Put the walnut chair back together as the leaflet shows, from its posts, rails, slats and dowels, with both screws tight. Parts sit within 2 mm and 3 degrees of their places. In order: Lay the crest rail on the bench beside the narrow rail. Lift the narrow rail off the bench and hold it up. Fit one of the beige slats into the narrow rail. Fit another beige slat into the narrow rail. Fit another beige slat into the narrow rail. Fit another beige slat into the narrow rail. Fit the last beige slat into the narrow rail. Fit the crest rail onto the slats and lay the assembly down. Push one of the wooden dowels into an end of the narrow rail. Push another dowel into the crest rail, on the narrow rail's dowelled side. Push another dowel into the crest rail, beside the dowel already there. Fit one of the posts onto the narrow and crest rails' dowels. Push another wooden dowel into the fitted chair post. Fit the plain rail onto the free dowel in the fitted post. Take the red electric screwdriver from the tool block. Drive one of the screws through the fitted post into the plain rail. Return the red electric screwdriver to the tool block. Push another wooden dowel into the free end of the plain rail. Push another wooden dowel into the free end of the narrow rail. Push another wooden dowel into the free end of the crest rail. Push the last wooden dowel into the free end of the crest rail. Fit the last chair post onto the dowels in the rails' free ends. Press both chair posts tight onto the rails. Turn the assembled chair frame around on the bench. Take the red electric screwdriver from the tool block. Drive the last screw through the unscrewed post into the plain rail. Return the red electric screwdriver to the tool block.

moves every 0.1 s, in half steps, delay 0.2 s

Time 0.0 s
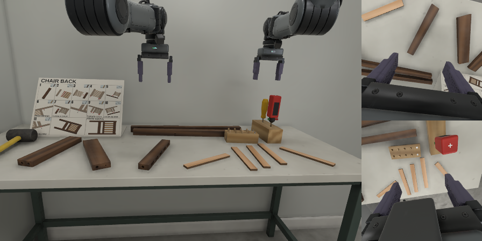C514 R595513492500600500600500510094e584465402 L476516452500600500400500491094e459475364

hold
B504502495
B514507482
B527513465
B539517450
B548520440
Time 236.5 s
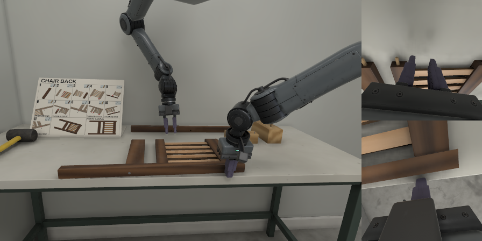C514 R543586410497597526599500514000e603480353 L493577489512598482599487497028e439453529

L592488515542522482500e525540486
L595488516541524480500
R501500502 L594486514542524482500
L591486514542522482500
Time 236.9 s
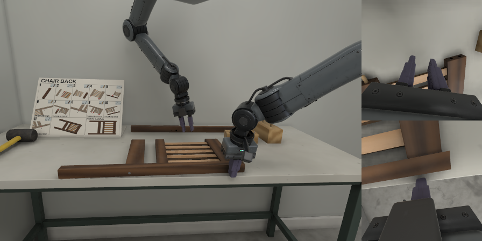C514 R545586410496597525599500514000e605479352 L514575493525596510594478474028e443460526

L594484514544522481500
L595482516544524481500
L594482514544524481500
L594482514544524481500
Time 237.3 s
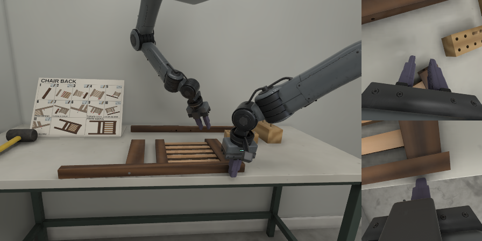C514 R545586410496597525599500514000e605479352 L534571496541585533585478451028e453472521

L594482511544524481500
L596480510544522481500
L592478508542522482500
L585480506538522483500
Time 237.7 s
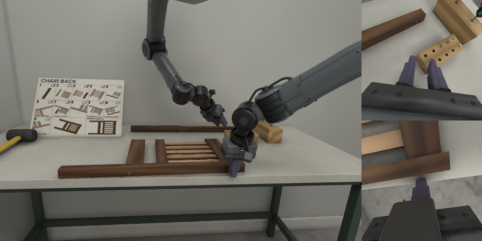C514 R545586410497597525599500514000e605479352 L555567498559565548571486431028e467482514

L569484507531518487500
L551488504523512490500
L528494502513506494500
hold
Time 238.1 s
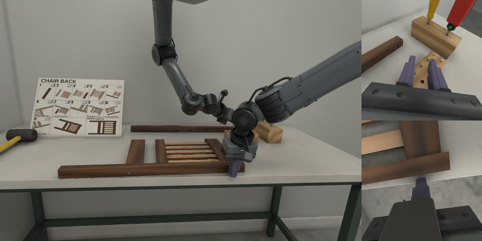C514 R545586410497597525599500514000e605479352 L572563500573544553560498420028e479488507

hold
L497500500
L500502500500500500490
L500518500
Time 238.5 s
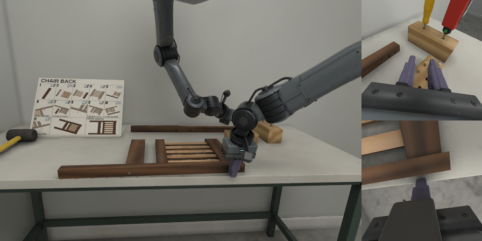C514 R545586410496597526599500514000e605479352 L574563500574541553558500419028e482489505

L501534502
L504538505e515508484
L508534506
L512526511
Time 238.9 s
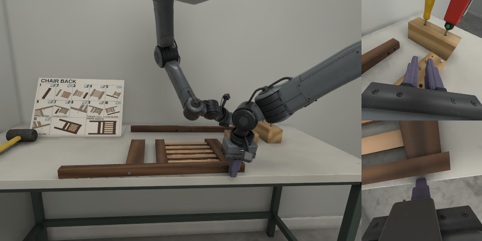C514 R545586410496597525599500514000e605479352 L574568500574541553558500419018e483490502

L512518508
L507508505
hold
hold
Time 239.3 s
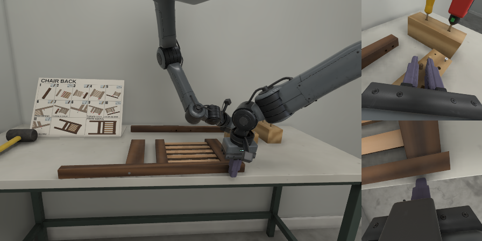C514 R545586410497597525599500514000e605479352 L577573502574541553558500419018e486491499

L498500501500500500482
hold
L500500500
hold
hold
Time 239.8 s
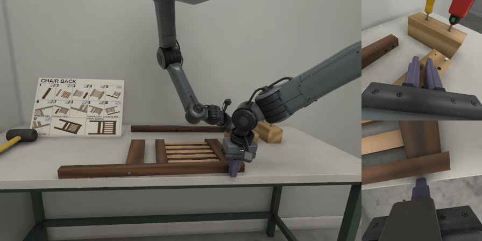C514 R545586410496597526599500514000e605479352 L576573502574541553558500419008e486491499

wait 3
L500476500
L500452500497500500500
L489450502487494506500
L476462502475486511500
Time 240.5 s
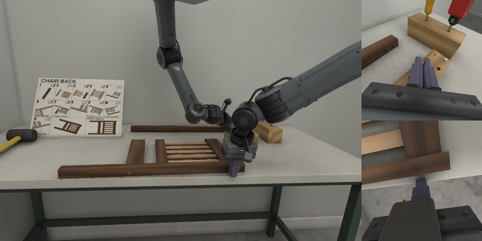C514 R545586410496597525599500514000e605479352 L576571502574541553558500419006e486491501

L466484500466480513500
L461504497461478515500
L456514495458476518500
L456516495456476519500
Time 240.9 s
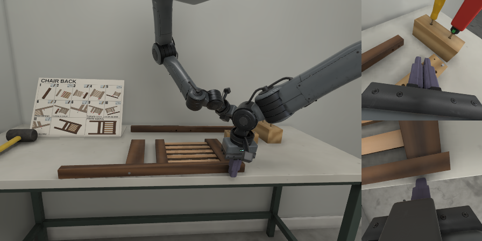C514 R545586410496597526599500514000e605479352 L572563502566555552566491425006e479486510

L456516495456476519500
L458514494456478519500
L458512494458478518500
L458512494458478518500
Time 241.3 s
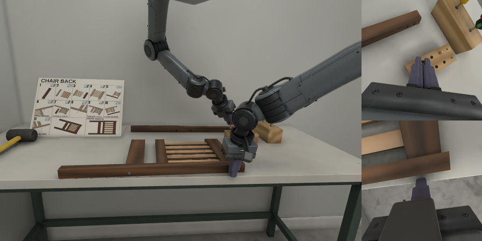C514 R545586410496597526599500514000e605479352 L562566501548578540580480444006e468481516

L459514493458478518500
L459514493458476518500
L457514492456476519500
L455512491456476519500
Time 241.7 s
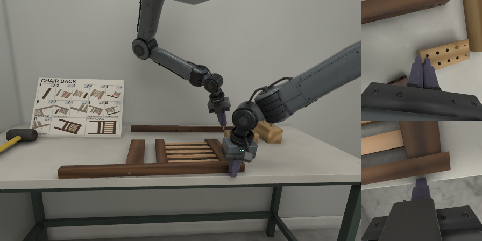C514 R545586410496597526599500514000e605479352 L553568500531593520591477465006e456481511

L454512489456476519500
L457512487454476521500
L459510486454476521500e538510501
L463508487456478519500e532496528
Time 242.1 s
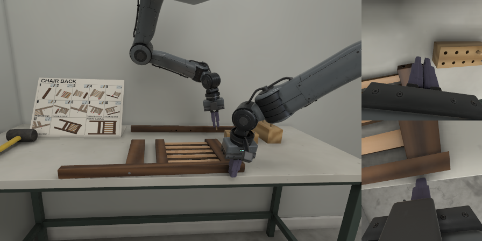C514 R545586410496597525599500514000e605479352 L544571499517598494598483489006e456487500

L470506489463480516500e524488540
L478504493474486512500e517486535
L486502493482492507500e510490521
hold
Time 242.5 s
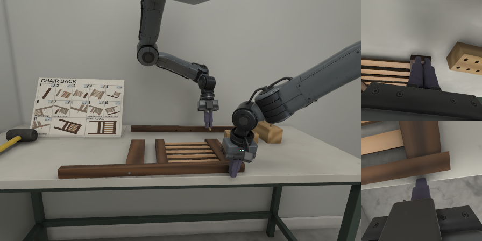C514 R545586410496597526599500514000e605479352 L535572496507594466599496509006e462487504

hold
hold
R500500503 L502518499e504496507
R501500507 L503536500e510496512
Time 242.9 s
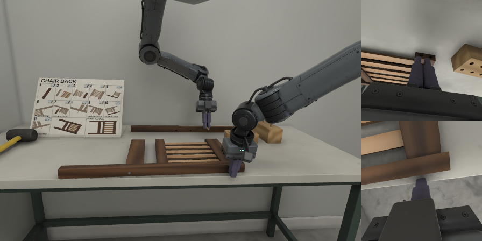C514 R545586410496597526599500514000e605479352 L534572496505591459599500513006e463486507

R502500509 L501544502499500498500e515500505
R502500506 L500546503497498500500
L500544500
L502534499499500498500
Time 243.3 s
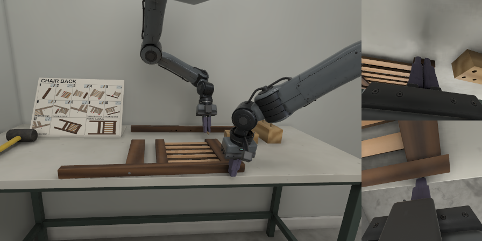C514 R545586412496597526599500514000e605479353 L534579496505591459599500513006e466486508

L502520496
L502508493
L502502490
L501502486
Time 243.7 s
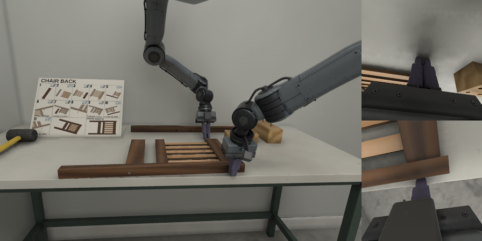C514 R545586412496597525599500514000e605479353 L534586495506590457599500513006e469487507

R500500503 L501502486
R500498506 L500502484
R500498506 L500502484500500500500
R499498508 L501504486
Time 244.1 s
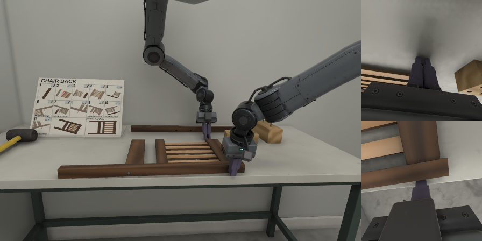C514 R545586412497597525599500514000e605479353 L535586494506590458599500514006e469487506

L501504486
hold
hold
R498496513 L503502482
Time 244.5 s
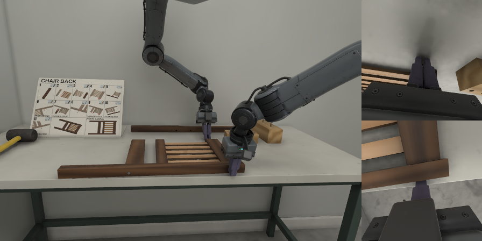C514 R545586412497597525599500514000e604479354 L535586493506591458599500514006e468487506

R499496517 L503504476
L503504476
R500496518
hold
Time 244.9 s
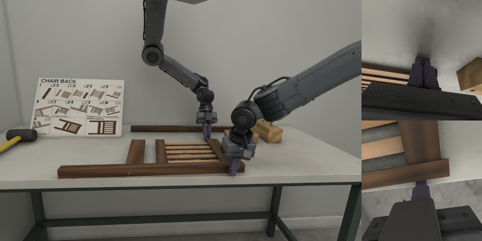C514 R545586412497597524599500514000e604479354 L535586492506591459599500514006e468487505

R499496517 L503502482
R499498508 L501502489
R503500500 L502500496496500498514
R506500489 L500500497
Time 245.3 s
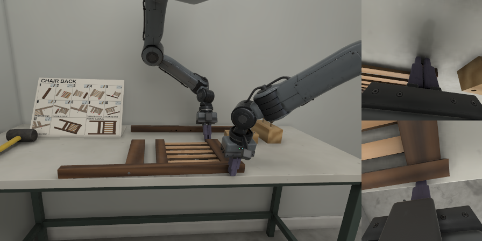C514 R545586412497597523599500514000e604479354 L535586491506591459599500514006e467488505

R513500481 L500500497497500500500
R528500489
R539500506e520484499
R528500508
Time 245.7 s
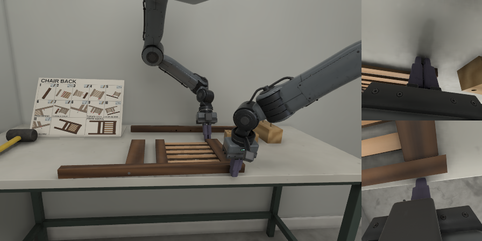C514 R547586410496597525599500514000e605478352 L535586491506591458599500514010e468487505

R510500502 L500494503
L501474507503502497500
L507454515509506495500
L524454516521512485500
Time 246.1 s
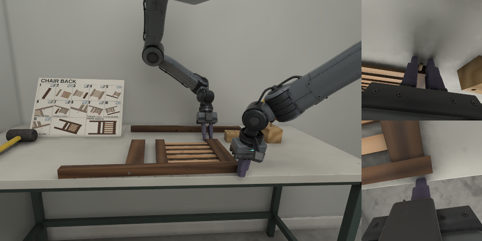C514 R552586411496597525599500514000e608476351 L535586491506590458599500514020e468488505

L540464513533520474500
L548472506541524470500
L552474508542526469500
L550474509542526469500
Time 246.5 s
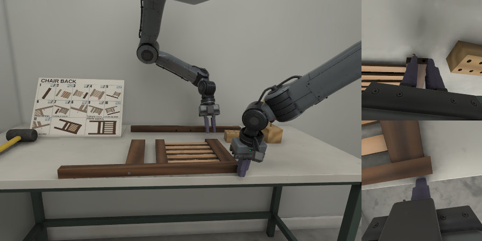C514 R552586411496597526599500514000e608476351 L540577494513595471599487503020e461485507

L550474509542524469500
L552476508543524471500
L552478508546524474508
L552482508549522477500
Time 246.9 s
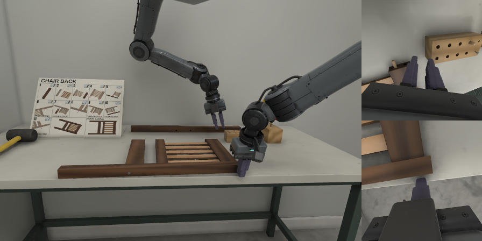C514 R552586411496597526599500514000e608476351 L551571496532595497592468477020e454482508

L550484509550520478500
L549488511551520480500
L547490512552520481500e547526481
L548490509554518483500
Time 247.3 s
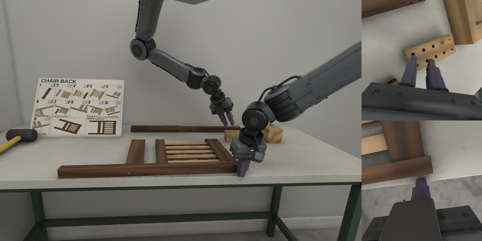C514 R552586411496597525599500514000e608476351 L562567497550584521579465450028e457482510

L548490506555516484500
L551490507555516484500
L548490506552516484500
L538492504542514488500
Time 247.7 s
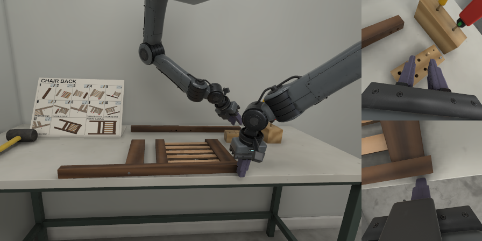C514 R552586411496597525599500514000e608476351 L572565499564564542567480429028e467488505

L528494502530510492500
L515496503517504496500
hold
hold
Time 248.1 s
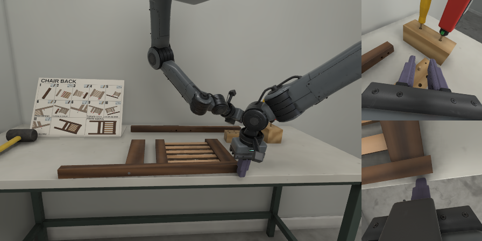C514 R552586411497597525599500514000e608476351 L581563500574543552558499419028e478492498

hold
L500518500500500500490
L501536502
L505540503
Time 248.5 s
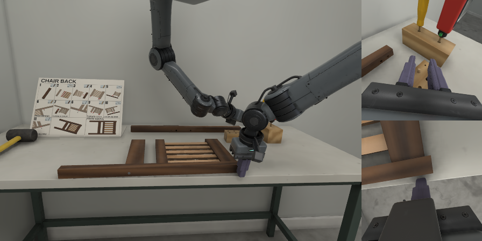C514 R552586411496597525599500514000e608476351 L581563500574541553558500418028e478493497

L508536506
L511526509
L512516508
L508508506
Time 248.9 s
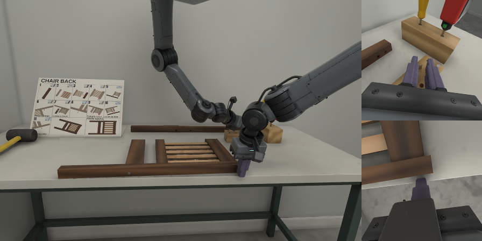C514 R552586411497597525599500514000e608476351 L582571501575540553558500418018e482494492

hold
hold
L500500500500500500482
hold
hold
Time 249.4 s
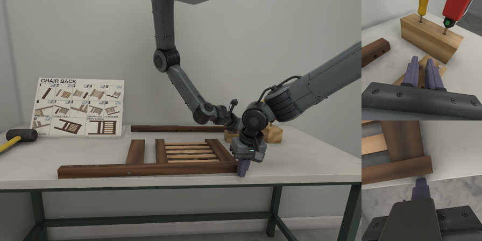C514 R552586411496597525599500514000e608476351 L584573502574541553558500418018e484494491

hold
hold
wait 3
Le508496509
Le520492520
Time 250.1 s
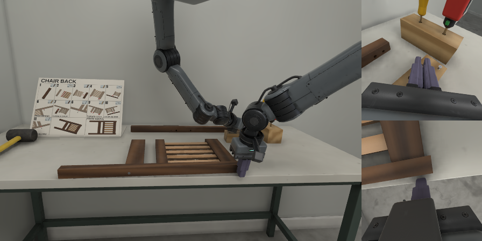C514 R552586411496597525599500514000e608476351 L584573502575540553558500418006e484495491

Le529488528
Le532486528
Le533486527
Le534486524
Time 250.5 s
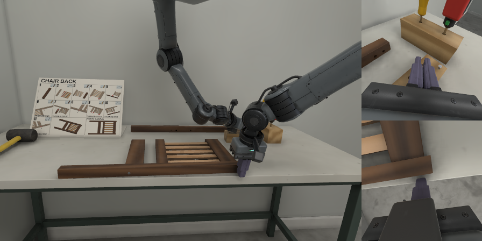C514 R552586411496597526599500514000e608476351 L584573502575540553558500418006e488493495

Le535486523
L502500499e537484521
Le537482518
Le537482516
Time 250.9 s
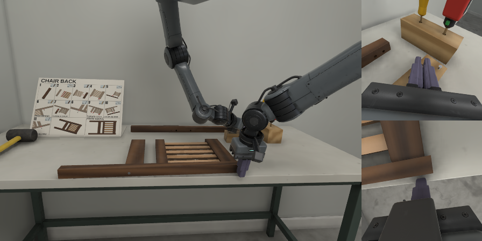C514 R552586411496597526599500514000e608476351 L584573502575540553558500418006e495490500

Le539482514
Le539480514
L500488500e533478519
L500464500
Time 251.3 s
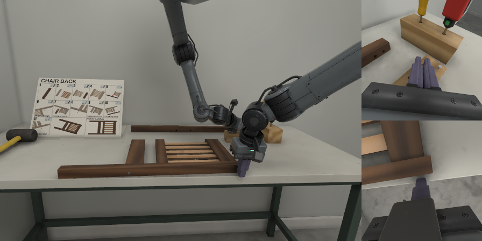C514 R552586411497597526599500514000e608476351 L584573502575540553558500418006e503486504

L491452502493496504500
L481456503481488508500
L470472502471482512500
L462494499463480516500
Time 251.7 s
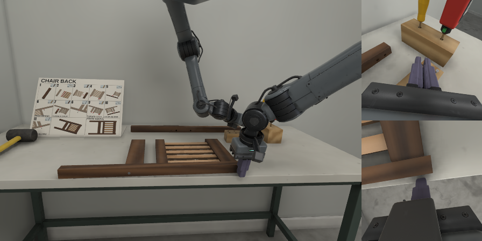C514 R552586411496597526599500514000e608476351 L583566502573543553559499419006e508480511

L458508497459478517500
L458514497456476517500
L456516495455476518500
L456516495456476519500
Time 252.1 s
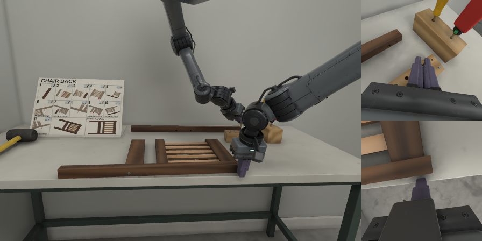C514 R552586411496597526599500514000e608476351 L575564502559564549571487431006e497475522

L456514495456476519500
L456514495455478518500
L454514495456478519500
L452514494456476519500e461518470
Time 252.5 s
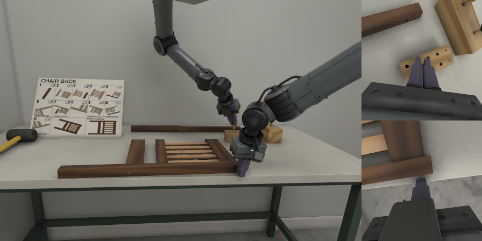C514 R552586411496597526599500514000e608476351 L566567501541585534585478452006e477476524

L455514491456476519500
L455514491456476519500
L454512489456476519500
L456512488454476521500
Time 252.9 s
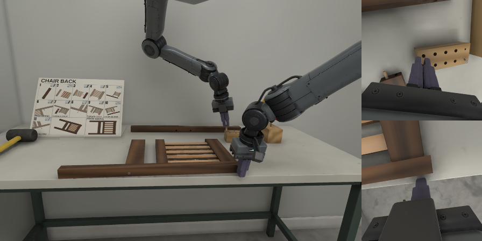C514 R552586411496597525599500514000e608476351 L556569500525596510595478476006e467479518

L458510488454476521500
L463508487456478519500
L465506487462480517500
L474504491471484512500
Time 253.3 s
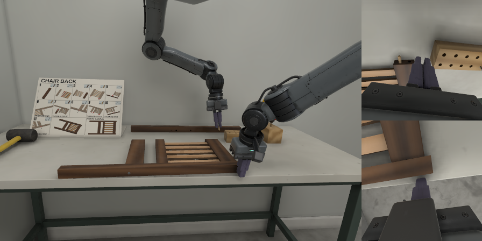C514 R552586411496597525599500514000e608476351 L546571498512597481599488500006e467481516

L485504495482490507500
L495502497493496504500
hold
L500500500
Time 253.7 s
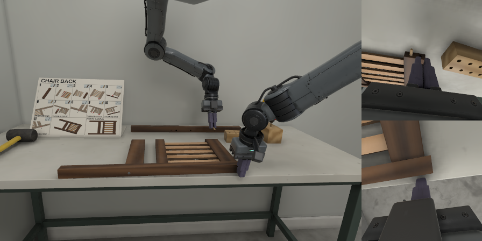C514 R552586411496597526599500514000e608476351 L540572496506592461599499514006e469481516

hold
R498500501 L500510500
R498500504 L500526500
R497500505 L500540500
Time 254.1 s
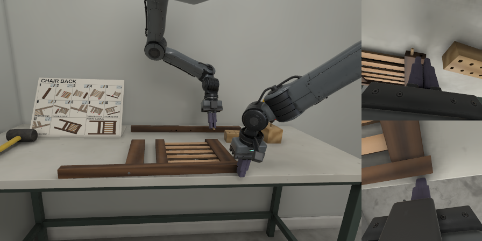C514 R552586411496597525599500514000e608476351 L540573496506592460599500514006e469481516

R497500505 L500548500500502500500
R497500505 L500546500
L501538502499500498500
L499528498
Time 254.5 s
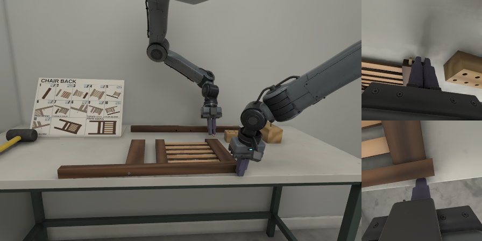C514 R551586412496597526599500514000e607476352 L540582496505591460599500513006e473483514

L500514494500500500500
L502504490
L502502487
L501502486
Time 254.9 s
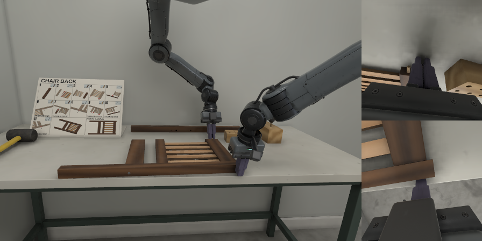C514 R551586413496597526599500514000e607477352 L541586496505591459599500513006e475484513

R500500503 L501502486
R500498506 L501504486
R500498506500502500500 L500504484
L500504484
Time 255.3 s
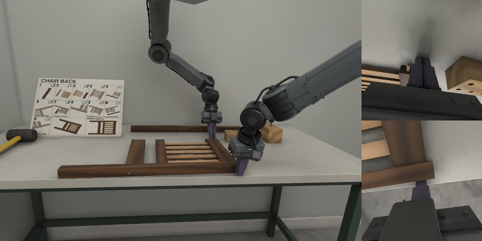C514 R551586413497597525599500514000e607477352 L541586494506591459599500513006e475484512

hold
hold
hold
hold
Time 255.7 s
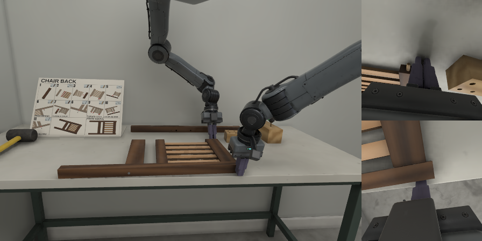C514 R551586413497597525599500513000e607477353 L541586493506591460599500513006e475485512

R499498511 L500502482
R497498515 L502502475
L502502475
hold
